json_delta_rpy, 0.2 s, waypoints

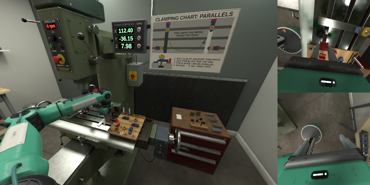R 392 -422 380, 0 0 -100, 0 -100 0, 110. L 532 568 59, 0 0 -100, 97 24 0, 29. Base. Head 32 24. Camera 132 50 553, 77 48 -41, 53 -85 0

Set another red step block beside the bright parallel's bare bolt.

{"right": {"position": {"x": 0.5, "y": -1.2, "z": -0.5}}, "left": {"position": {"x": -0.7, "y": 5.0, "z": -17.7}, "rotation": {"roll": 0.2, "pitch": 0.0, "yaw": -0.1}, "grip": 0.00}, "base": {"forward": 0.3, "left": -0.3, "turn_left": 0.0}, "head": {"pan": -0.4, "tilt": 0.1}}
